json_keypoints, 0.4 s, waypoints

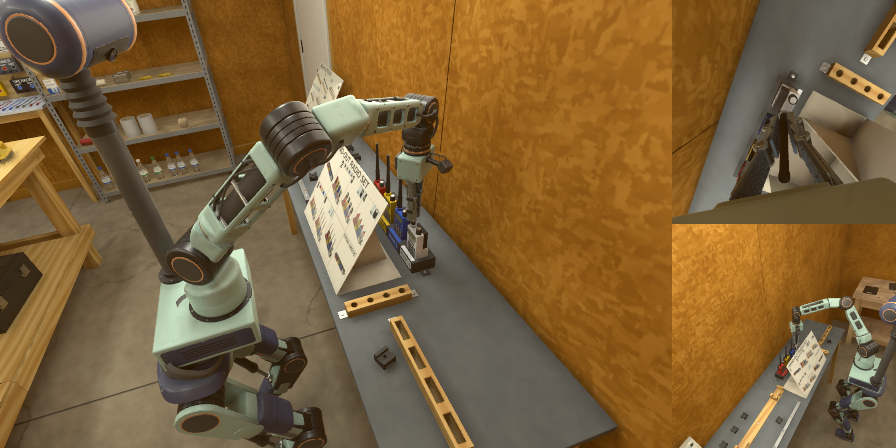R 567 47 1018, 0 -1 -100, -76 -65 0, 13. Base. Camera 184 -639 1590, 19 77 -61, 95 -30 -9
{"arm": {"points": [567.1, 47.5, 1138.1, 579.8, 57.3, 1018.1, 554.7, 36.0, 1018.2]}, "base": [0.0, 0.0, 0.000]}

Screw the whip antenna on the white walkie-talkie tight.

{"arm": {"points": [567.1, 49.6, 1138.1, 575.8, 47.8, 1018.0, 556.3, 52.7, 1018.2]}, "base": [0.1, 0.0, 0.000]}
